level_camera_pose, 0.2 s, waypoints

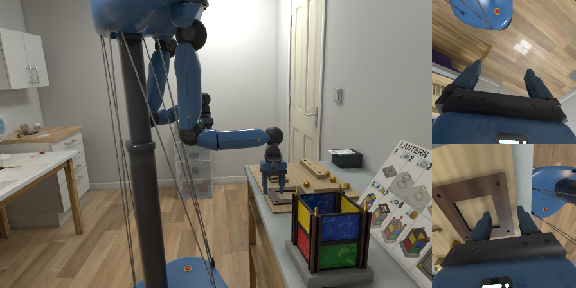R 210 473 1094, 0 100 0, -100 0 -4, 56. L -73 364 1611, 0 100 0, -36 0 93, 94. Base. Camera 512, -1 24 97, 100 5 0
R553618524500600500400500496056 L482591653500600500464500593094 B500500500

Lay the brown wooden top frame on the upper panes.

R553622523500600500400500496056
